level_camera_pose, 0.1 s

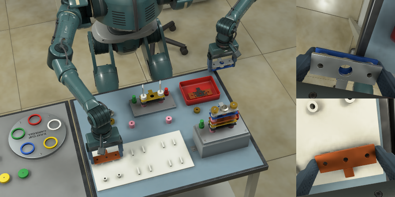R -194 1431 1030, 2 100 -5, -96 1 -28, 93. L 258 1430 1477, -1 100 0, -96 0 -28, 93. Base. Camera 1454, -2 74 67, 100 3 0
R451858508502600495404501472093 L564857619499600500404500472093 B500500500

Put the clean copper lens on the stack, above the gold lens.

R451856508502600495404501472088 L564857619499600500404500472083
